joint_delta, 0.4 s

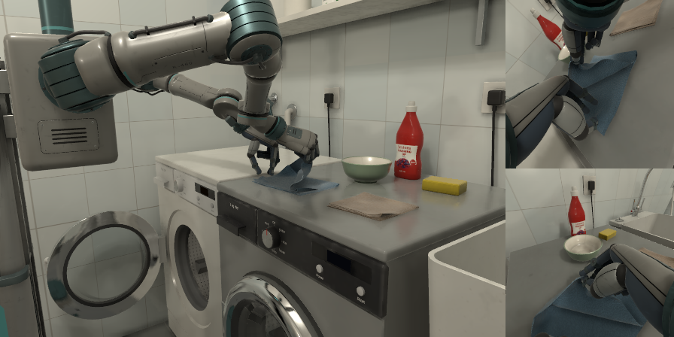R joints 108 30 56 104 18 76 -44, 642 -57 925, 49 39 -77, 67 -74 5, 0, tips 19 46 120, 30 55 121, 6 50 122, -8 29 64, -17 31 56. L joints 100 40 69 108 49 55 -140, 550 27 885, -2 -2 -100, -90 44 1, 18, tips 11 -30 120, 28 -65 123, 1 -61 125, -9 -31 76, -18 -31 67. Torso joints 788. Camera 30 -896 1107, 45 87 -20, 89 -46 -2

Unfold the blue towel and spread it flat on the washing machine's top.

Rt501524486i490483493m498487492r500500499l500500501 L491498492497496494504509t502504501i498496500m503493499r500499501l500499502
